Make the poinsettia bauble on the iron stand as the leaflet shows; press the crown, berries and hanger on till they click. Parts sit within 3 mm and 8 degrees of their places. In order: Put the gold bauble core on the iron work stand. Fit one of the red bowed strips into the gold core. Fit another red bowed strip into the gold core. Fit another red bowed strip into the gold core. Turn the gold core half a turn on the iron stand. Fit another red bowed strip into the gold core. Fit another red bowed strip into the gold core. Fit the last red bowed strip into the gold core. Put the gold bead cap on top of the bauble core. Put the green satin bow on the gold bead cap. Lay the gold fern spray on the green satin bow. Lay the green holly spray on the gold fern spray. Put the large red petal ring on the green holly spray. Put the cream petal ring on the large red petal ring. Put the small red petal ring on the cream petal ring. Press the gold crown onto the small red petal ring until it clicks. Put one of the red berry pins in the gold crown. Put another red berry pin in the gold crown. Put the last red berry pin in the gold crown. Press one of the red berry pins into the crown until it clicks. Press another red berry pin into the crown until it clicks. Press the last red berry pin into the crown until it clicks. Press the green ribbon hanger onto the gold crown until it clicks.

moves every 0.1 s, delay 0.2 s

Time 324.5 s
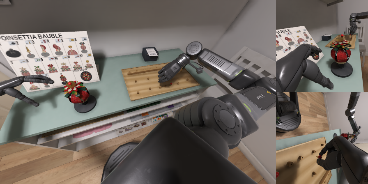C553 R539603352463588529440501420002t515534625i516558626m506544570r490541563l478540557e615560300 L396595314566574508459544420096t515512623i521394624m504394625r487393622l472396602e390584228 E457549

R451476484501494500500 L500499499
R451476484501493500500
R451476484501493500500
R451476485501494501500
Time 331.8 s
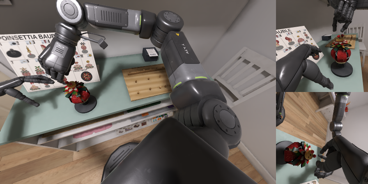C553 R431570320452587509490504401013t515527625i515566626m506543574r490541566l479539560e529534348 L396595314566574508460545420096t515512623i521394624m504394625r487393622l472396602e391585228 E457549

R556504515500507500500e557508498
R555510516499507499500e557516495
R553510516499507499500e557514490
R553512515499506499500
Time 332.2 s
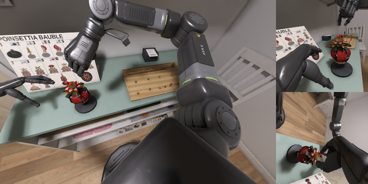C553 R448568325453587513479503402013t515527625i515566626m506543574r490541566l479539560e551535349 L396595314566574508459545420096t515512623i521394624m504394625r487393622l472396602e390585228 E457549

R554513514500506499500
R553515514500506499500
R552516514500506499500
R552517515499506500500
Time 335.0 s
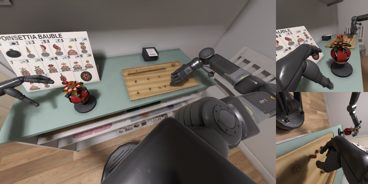C553 R567613361466589531432500426013t515527625i515566626m506543574r490541566l479539560e617563293 L396595314566574508459544420096t515512623i521394624m504394625r487393622l472396602e390584228 E457549

R499509500
R499509500501500501500
R499507499
R499504499
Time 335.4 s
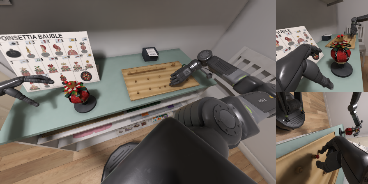C553 R566616361466589531432500426013t515527625i515566626m506543574r490541566l479539560e617563294 L396595314566574508459544420096t515512623i521394624m504394625r487393622l472396602e390584228 E457549

hold
hold
R500499499
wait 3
R499499499
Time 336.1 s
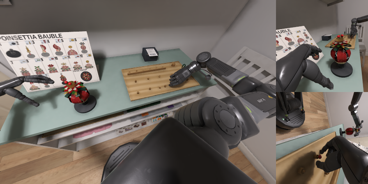C553 R566618361465588532432500426013t515527625i515566626m506543574r490541566l479539560e617563294 L396595314566574508459544420096t515512623i521394624m504394625r487393622l472396602e390584228 E457549

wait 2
R499498499
hold
Rt500504500i500496500
Rt500506500i500494500
Rt500506500i500494500
Rt500506500i500494500
Rt500505500i501494500
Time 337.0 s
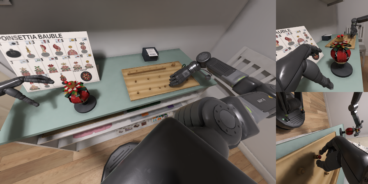C553 R566618361465588532432500426007t515531625i515562626m506543574r490541566l479539560e617563294 L396595314566574508459544420096t515512623i521394624m504394625r487393622l472396602e390584228 E457549

Rt500505500i501493500
Rt501504498i501495498r500500499
Rm500500498r500500498l500500498
Rm500500497r500500497
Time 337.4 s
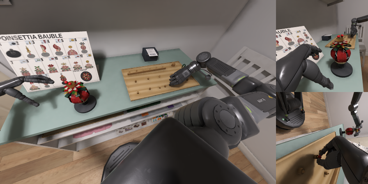C553 R566618361465588532432500426002t515534625i516558627m506543574r490541566l479539560e617563294 L396595314566574508459544420096t515512623i521394624m504394625r487393622l472396602e390584228 E457549

Rm500500497r500500497l500500498
R500497499m500500497l500501498
R500495499
R499495499
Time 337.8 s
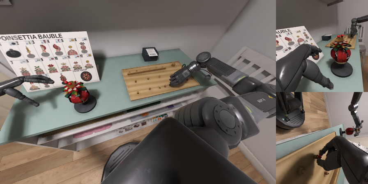C553 R566618361465588532432500426002t515534624i516558625m506544572r490540563l479539558e617563294 L396595314566574508459544420096t515512623i521394624m504394625r487393622l472396602e390584228 E457549

R499495499
R500495499
R500494499
R499492499
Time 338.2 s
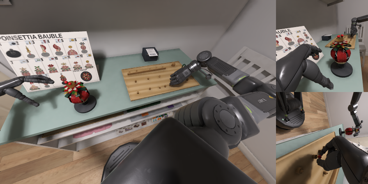C553 R566617361465588532432500426002t515534624i516558625m506544570r490540562l479540556e617563294 L396595314566574508459544420096t515512623i521394624m504394625r487393622l472396602e390584228 E457549

R499491499
R500491499
R500491499
R499492499
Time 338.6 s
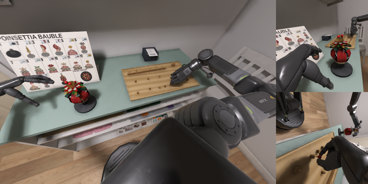C553 R566614361465588532432500426002t515534624i516558625m506544570r490540562l479540556e617563293 L396595314566574508459544420096t515512623i521394624m504394625r487393622l472396602e390584228 E457549

hold
R500498499
hold
hold
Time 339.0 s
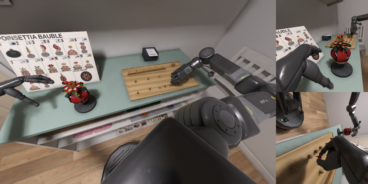C553 R566612361465588532432500426002t515534624i516558625m506544570r490540562l479540556e617562293 L396595314566574508459544420096t515512623i521394624m504394625r487393622l472396602e390584228 E457549

R495496498500502500500
R488493496500504500500
R477489494500507499500e502504494
R466486492501510499500
R455482490501512500500
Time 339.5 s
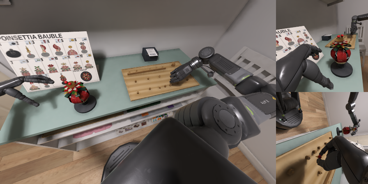C553 R563610360466588533430500429002t515534624i516558625m506544570r490540562l479540556e617562292 L396595314566574508459544420096t515512623i521394624m504394625r487393622l472396602e390584228 E457549

R449481489501513500500
R446480489501513500500
R446481489501513500500
R446481489500512500500
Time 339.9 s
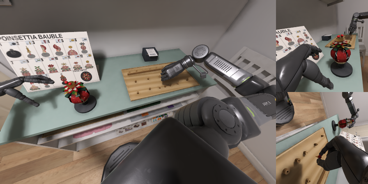C553 R545604357474588539418502442002t515534624i516558625m506544570r490540562l479540556e618562291 L396595314566574508459544420096t515512623i521394624m504394625r487393622l472396602e390584228 E457549

R446482489500512500500e490491528
R445481489501512500500e485492535
R445481489501511500500
R445482488501511500500
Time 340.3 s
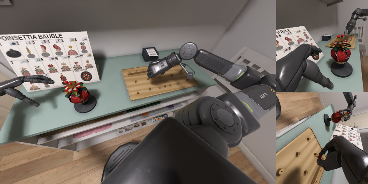C553 R523596353482588543410503458002t515534624i516558625m506544570r490540562l479540556e616558300 L396595314566574508459544420096t515512623i521394624m504394625r487393622l472396602e390584228 E457549

R445483487500511500500
R445483487500512500500
R446483487501512500500
R446483487501512500500
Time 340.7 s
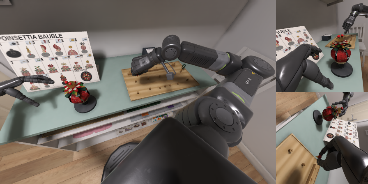C553 R501589349490588546404504472002t515534624i516558625m506544570r490540562l479540556e605553318 L396595314566574508459544420096t515512623i521394624m504394625r487393622l472396602e390584228 E457549

R446482486500512500500e436481546
R446482485500512500500e430478539
R447483484501512500500
R447484483501512500500
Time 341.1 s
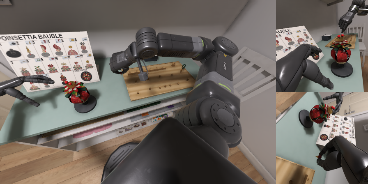C553 R479583344499588547401505489002t515534624i516558625m506544570r490540562l479540556e582548339 L396595314566574508459544420096t515512623i521394624m504394625r487393622l472396602e390584228 E457549

R448484483500512500500
R447484481500512499500
R449485479500512499500e424478497
R450485476501513500500
